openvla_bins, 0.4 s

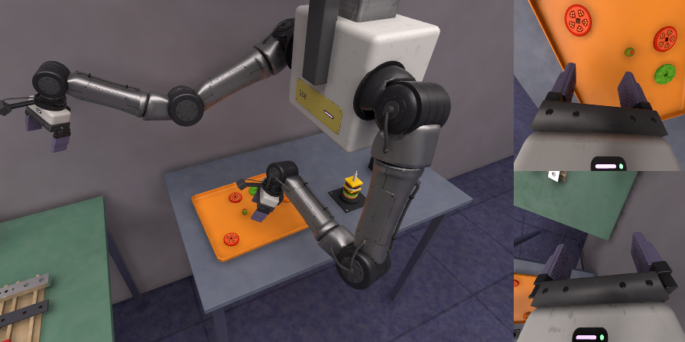R -582 -96 827, -44 75 49, -79 -58 18, 94. L 3 126 995, -42 69 59, 2 -65 76, 69. Base. Camera 846, 0 -77 -64

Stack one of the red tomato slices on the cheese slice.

128 128 128 128 128 128 255 74 160 121 127 99 103 186 128 128 128
